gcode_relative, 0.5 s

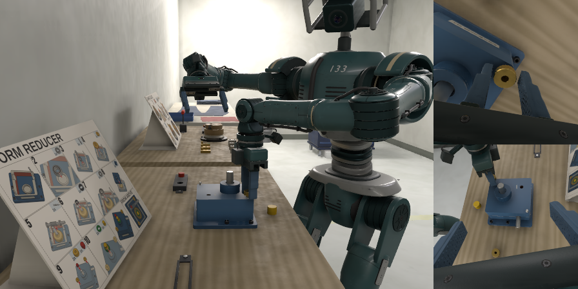R 382 -207 280, 20 74 -65, 96 -27 0, 110. L 401 39 88, 0 0 -100, 24 97 0, 35. Base. Camera 958 761 392, -52 -83 -20, -85 53 1

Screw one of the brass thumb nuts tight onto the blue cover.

T2 G91 G1 X0.0 Y0.0 Z0.0 A0.1 B0.0 C55.8 S34.8
